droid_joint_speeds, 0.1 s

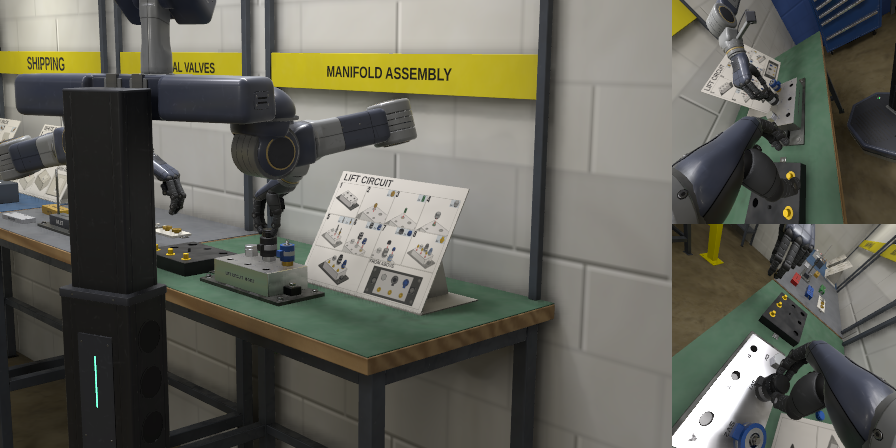R joints 25 97 -103 91 100 -40 -6, 481 26 143, 0 -1 -100, 37 93 -1, 24, tips 15 28 124, 23 67 125, 6 67 125, -10 41 57, -22 42 51. L joints 73 80 -78 87 114 -88 -69, 433 307 180, 0 0 -100, -12 99 0, 50, tips 15 -14 125, 24 -79 125, 7 -79 125, -10 -40 66, -22 -39 60. Torso joints 663. Base. Camera -1443 -1138 571, 88 45 -18, 45 -89 0

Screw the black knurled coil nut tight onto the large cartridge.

[-0.31, 0.75, -0.71, 0.43, -1.20, 0.53, 2.78, 0.90, 0.000, -0.010, 0.010, 0.000, 0.000, 0.000, 0.000, 0.000, 0.000, 0.000, 0.000, 0.000, 0.000, 0.000, 0.000, 0.00, 0.00, 0.00, 0.00, 0.00, 0.00, 0.00, 0.48, 0.000, 0.000, 0.000, 0.000, 0.000, 0.000, 0.000, 0.000, 0.000, 0.000, 0.000, 0.000, 0.000, 0.000, 0.000, -0.002, 0.000, 0.000, 0.00]
